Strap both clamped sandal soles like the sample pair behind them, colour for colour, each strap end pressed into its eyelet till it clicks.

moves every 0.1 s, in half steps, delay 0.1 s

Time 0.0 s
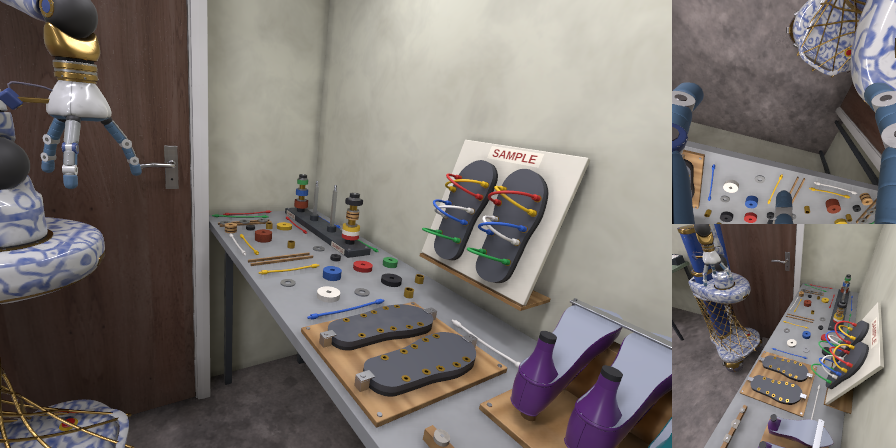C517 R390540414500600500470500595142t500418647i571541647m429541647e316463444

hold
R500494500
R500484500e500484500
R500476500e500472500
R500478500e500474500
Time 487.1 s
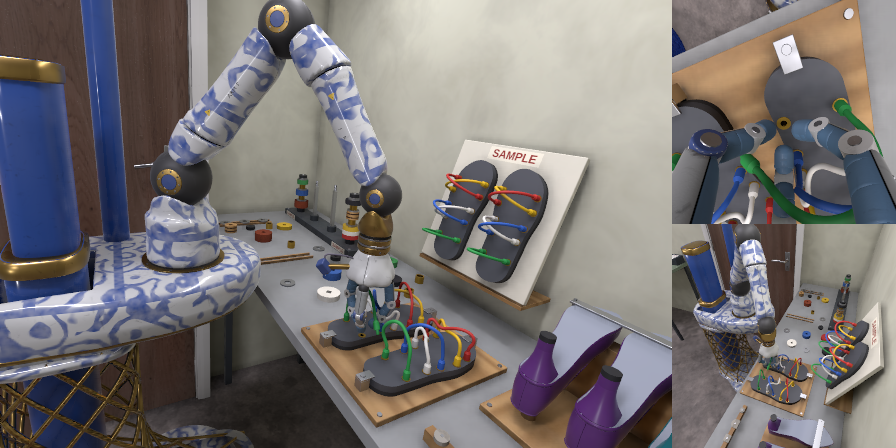C517 R520600409500600500535500594017t500483647i515508646m486508646e474473426

hold
hold
hold
hold
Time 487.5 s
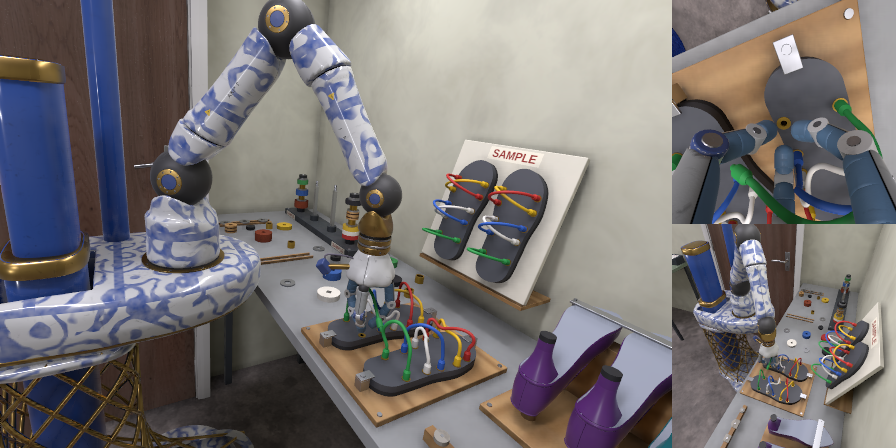C517 R520600409500600500535500594016t500484647i514508646m486508646e474473426

hold
hold
hold
hold
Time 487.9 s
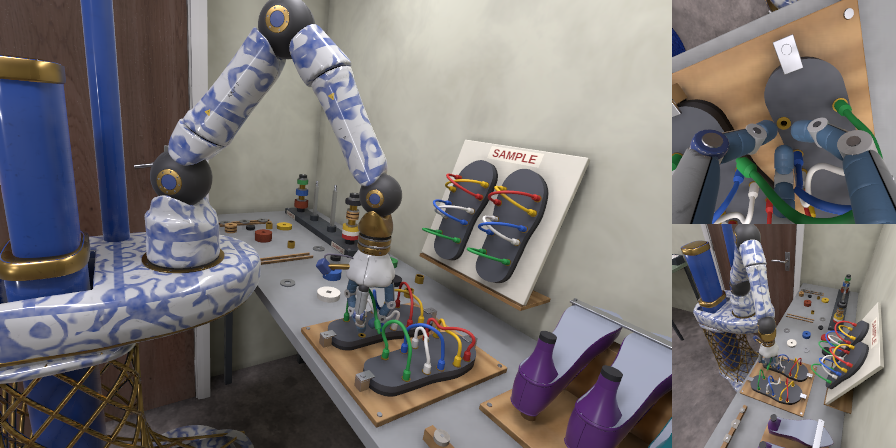C517 R520600409500600500535500594016t500484647i514508646m486508646e474473426

R500498500t500498500i502501500m499501500
R500494500t500496500i504502500m497502500
R500484500t500496500
R500476500
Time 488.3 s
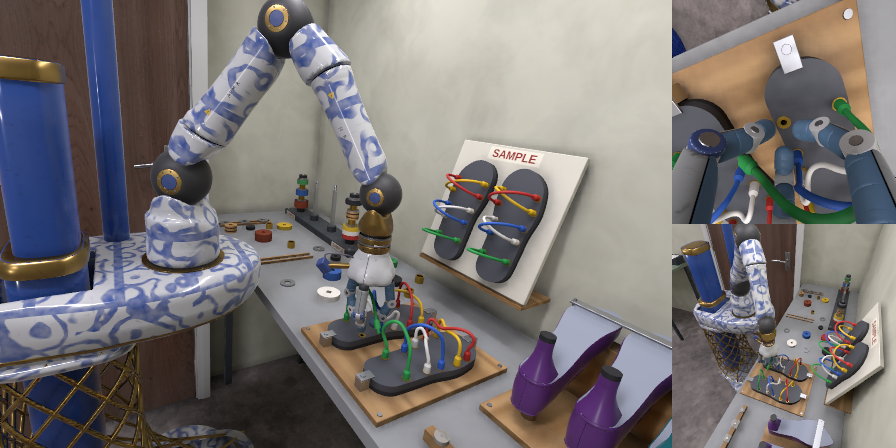C517 R520600409500600500535500594020t500482647i516509646m484509646e474473426

R500472500i502501500
R500470500i501500500
R500468500
R500470500i499500500
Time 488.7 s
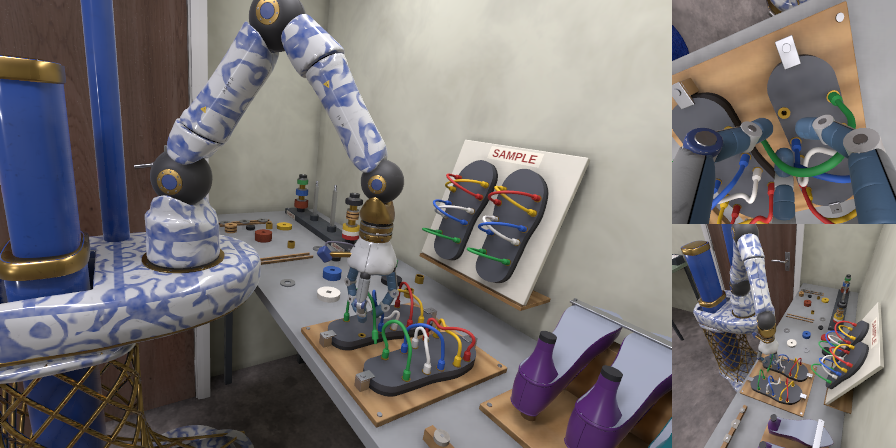C517 R520594409500600500535500594024t500480647i518510646m483510646e470470427

R500480500
hold
hold
hold
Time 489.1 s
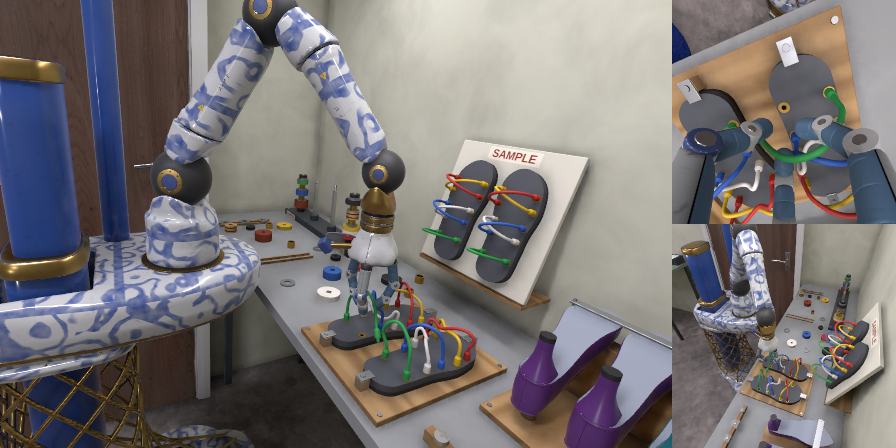C517 R520590409500600500535500594024t500480647i517510646m483510646e467469427

hold
R506502501494486499500e504502515
R508504501487472500500
R509504498484464503500
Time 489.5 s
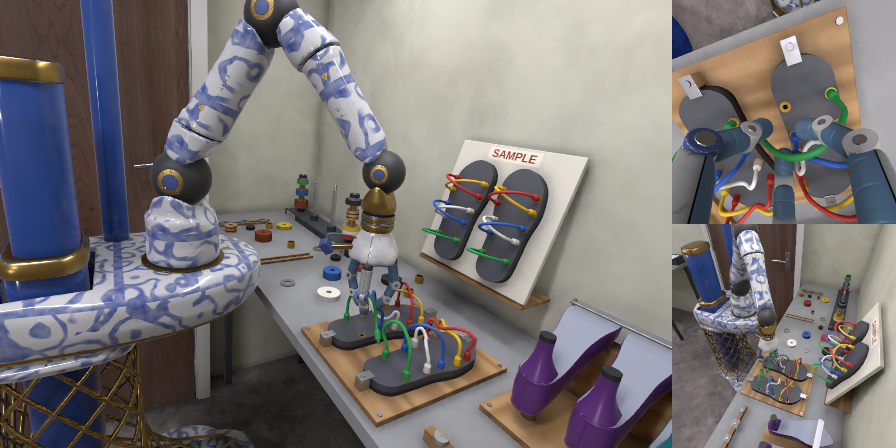C517 R521591409500600498529502596024t500480647i517510646m483510646e468469428

R509502495484464503500
R508502494486466501500
R507502496484466500500
R506504495484466500500
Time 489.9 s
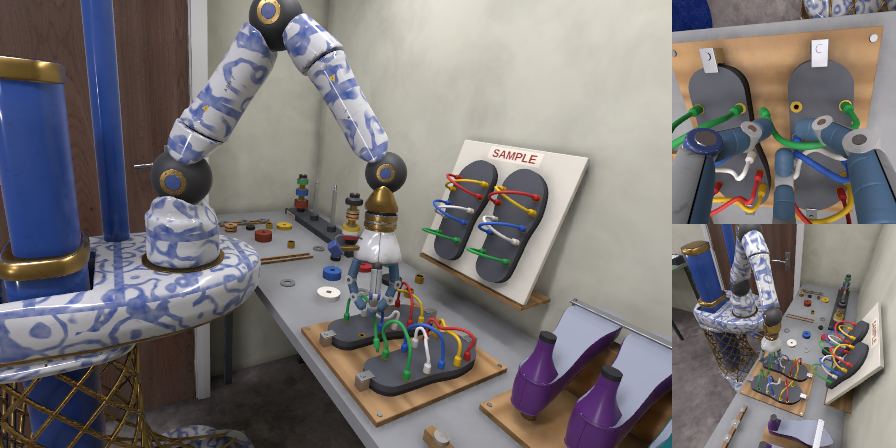C517 R523591408500599487504513599024t500480647i517510646m483510646e469469432

R506506492483464501500
R505508491484464503500
R504508492484466503500
R504508492486468501500
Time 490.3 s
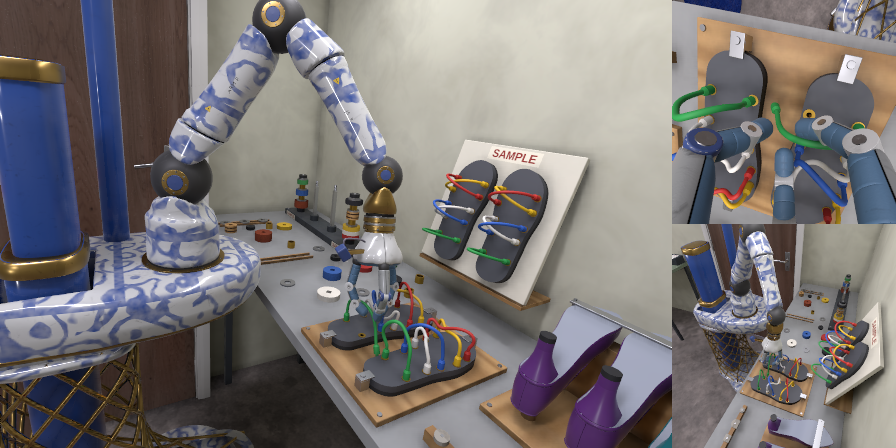C517 R524592406504597477479524595024t500480647i517510646m483510646e470470435

R504508492487470500500
R502506496492482499500
hold
hold
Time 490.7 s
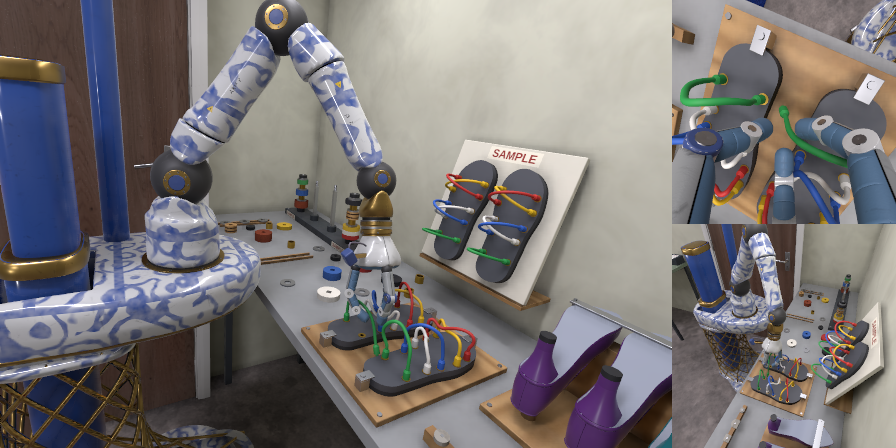C517 R525594405508595470463531588024t500480647i517510646m483510646e471471437

R500498500500500500500
R500500500503496500500t500502500i499499500m502499500
R497510497515478503500t500504498i495497498m505497498
R495518491527458504500t500501500i499499500m501499500
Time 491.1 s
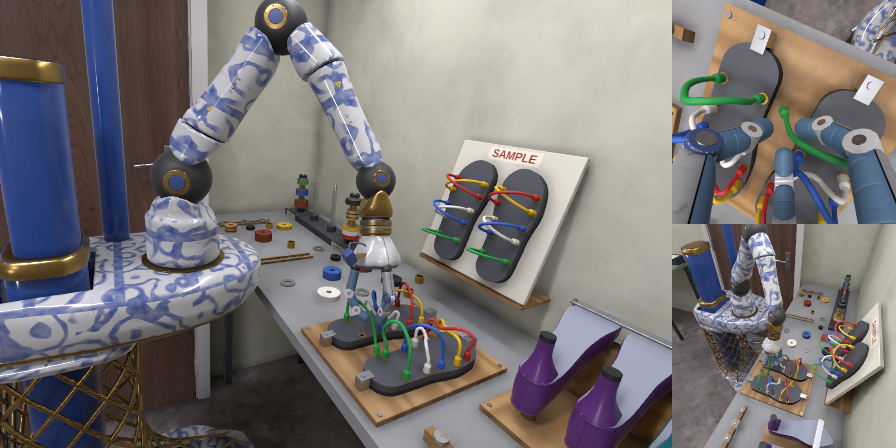C517 R525594405509596472460529587022t500481647i516510646m483510646e470470437

R494522487530448502500t500504499i495497498m505497498
R494522487528448500500t500499501i501501501m499501501
R496524488523456497500
R498524488516462492500
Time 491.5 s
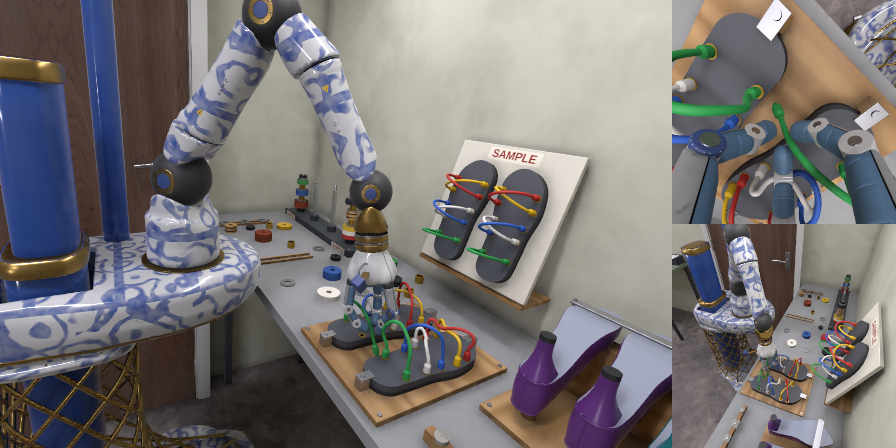C517 R524599403513599495432513572017t500483646i514508645m485508646e469471419

R501524492508468488500
R504522492503474485500e493514447
R506520495496482485500e499512467
R507518496493488488500
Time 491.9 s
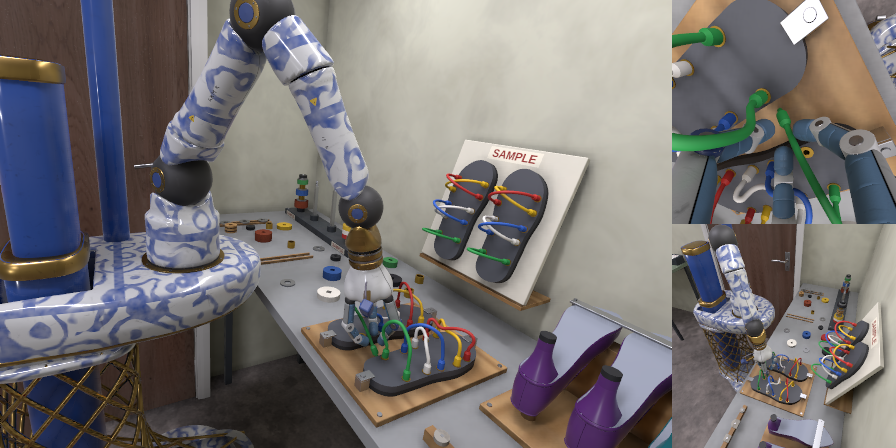C517 R524604402521598503420516557020t500482647i515509646m484509647e468473406

R506512501495494491500
hold
R500500500
hold
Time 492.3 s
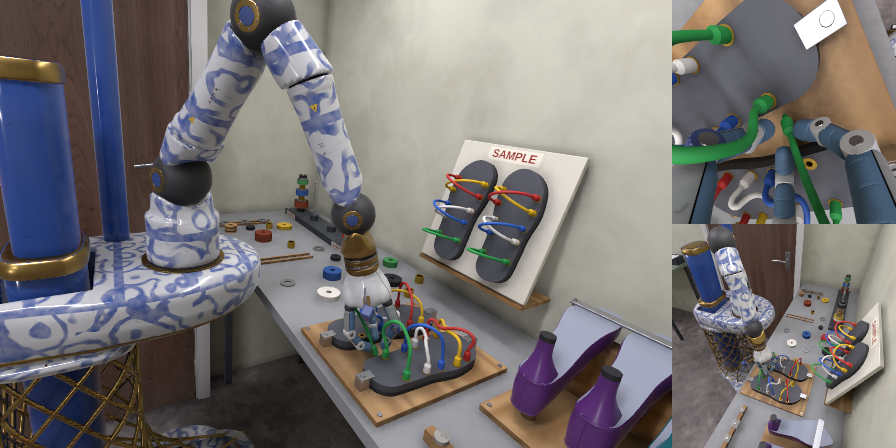C517 R525605401526596501418521554020t500482647i515509646m485510647e469474404

hold
hold
Rt500505500i496498500m504497500
hold
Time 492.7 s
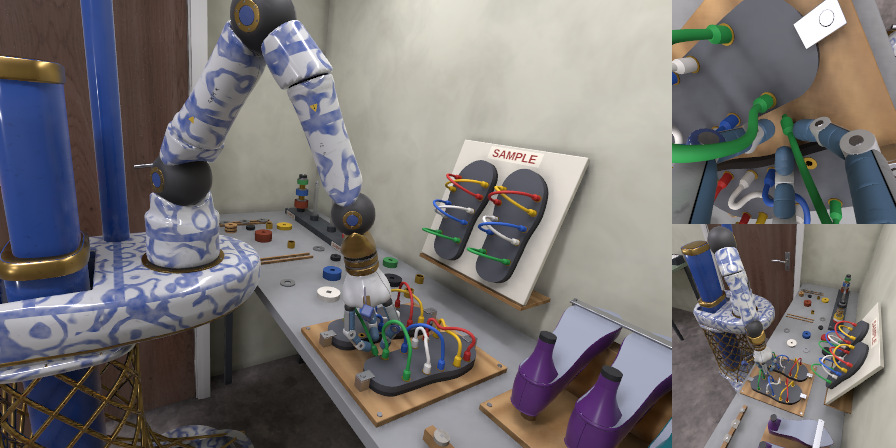C517 R525605401526597501418521554020t500482647i515509646m485509647e469474404

Rt500505500i496497500m504497500
Rt500505500i496497500m504497500
Rt500505500i496497500m504497500
R499500498t500505500i496498500m505497500
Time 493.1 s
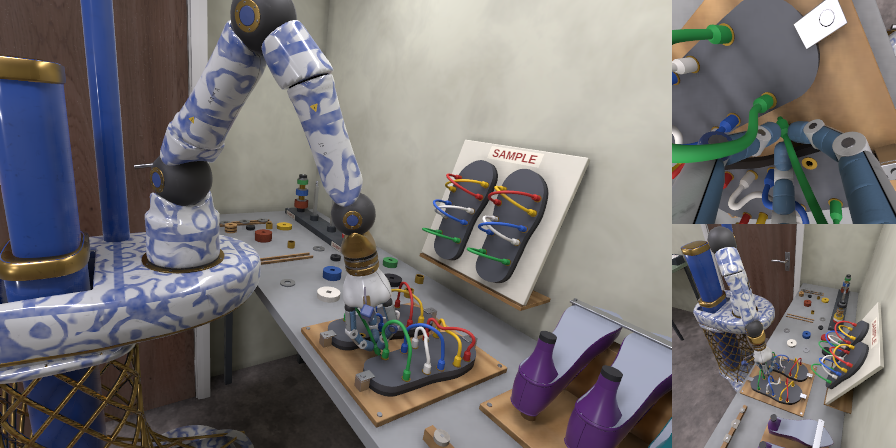C517 R525605401526597501418521554007t500489647i511506647m489506647e469474404

Rt500501500i495497500m505497500
Rt500500499i499499499m506497499
Rm505498499
Rt500508496i490495494m510495494
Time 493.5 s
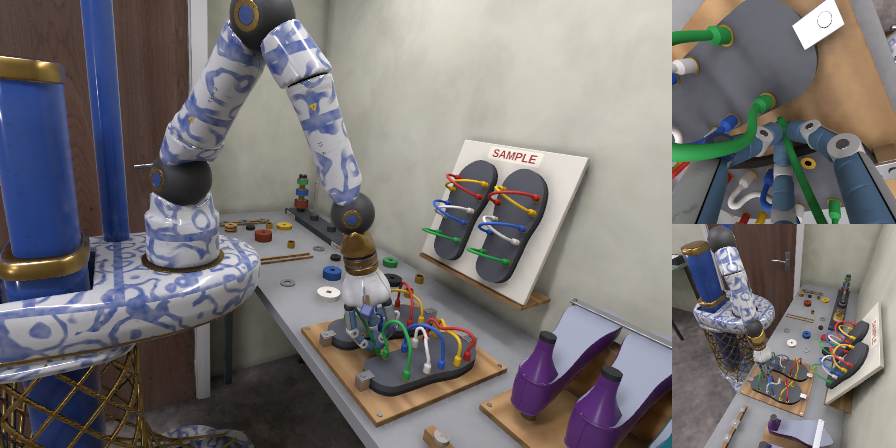C517 R525605401526597501418522554005t500490647i511505648m492504648e469474404

Rt500508497
hold
hold
hold
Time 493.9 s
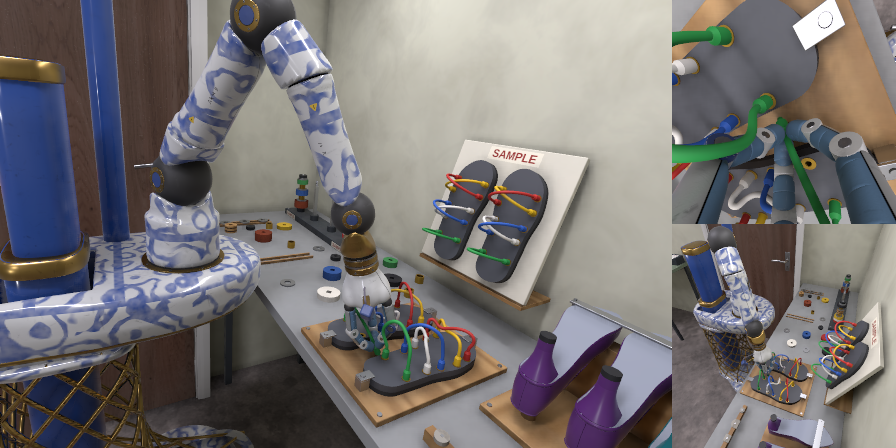C517 R525605401526597501418522554003t500492646i511505647m493504647e469474404

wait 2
R498484501
R498460501
R493440511501504507500
R486430521501510517500
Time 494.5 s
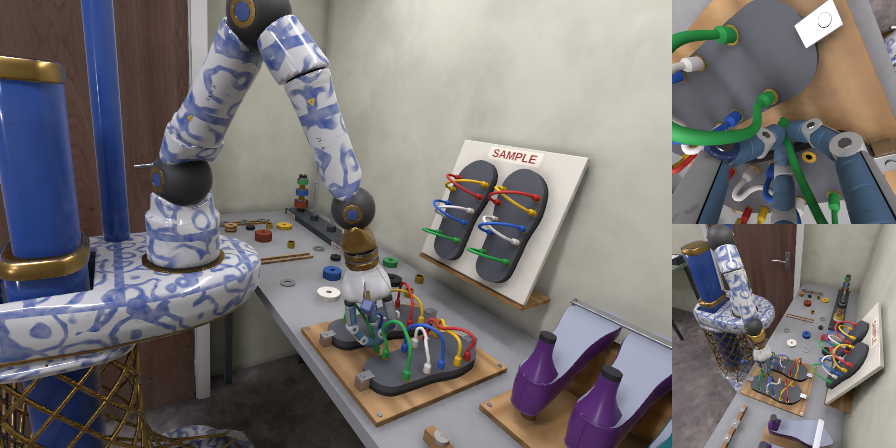C517 R525602401526597501418522554003t500492646i511505647m493504647e466472405

R483444530503514526500
R481470534506516529500
R484500531505514525500
R488518523502510522500
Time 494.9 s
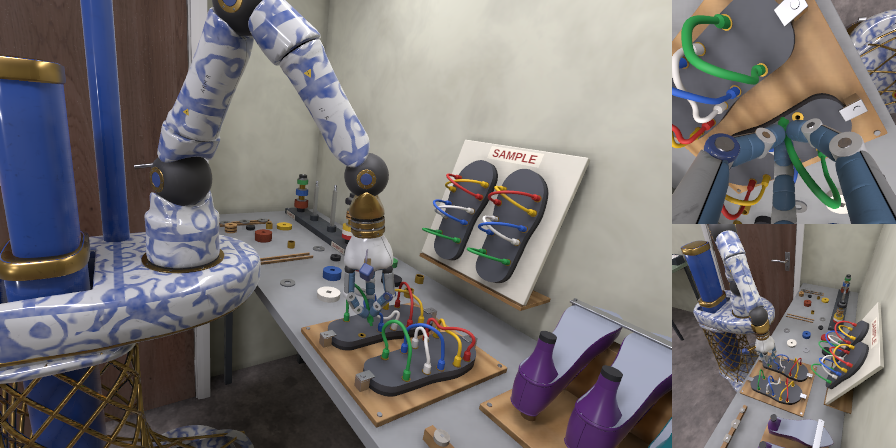C517 R521591407511599501421508561003t500492646i511505647m493504647e461468411

R493520514501506514500
R498512504
hold
hold
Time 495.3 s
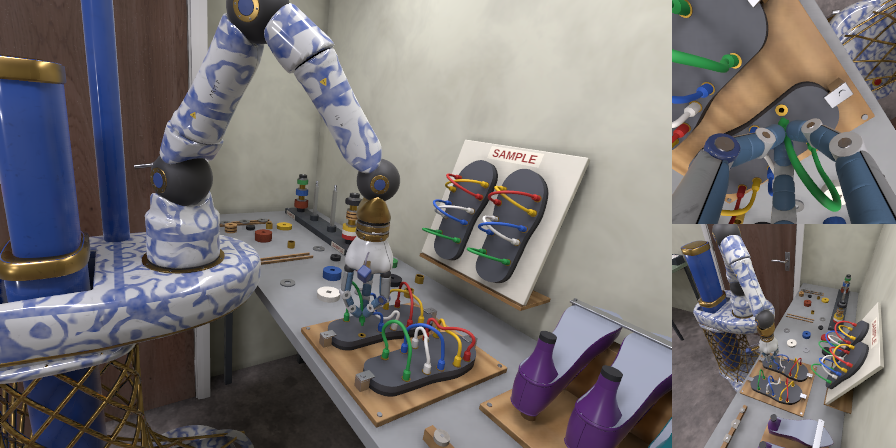C517 R519594410501600502424499565003t500492646i511505647m493504647e465470411

R500502500
R503512497501500502500
R505524496504502505500
R506524498
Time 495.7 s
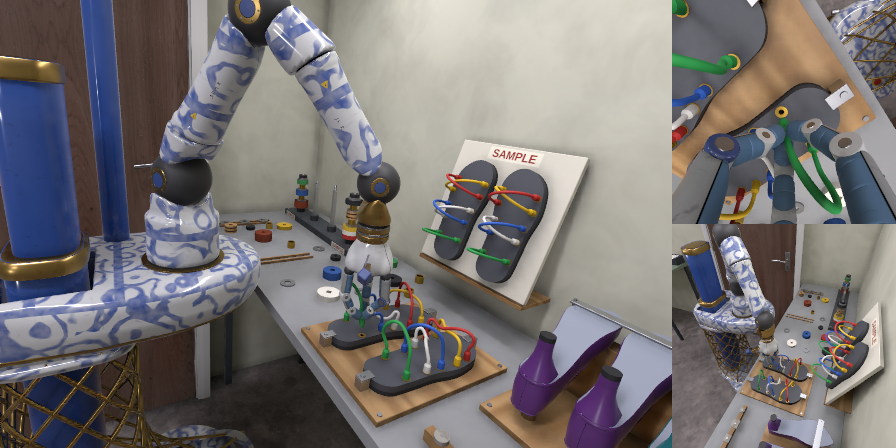C517 R519596410500600503424499565003t500492646i511505647m493504647e466471411

R503518500
R500512503
R500512503
R500512500
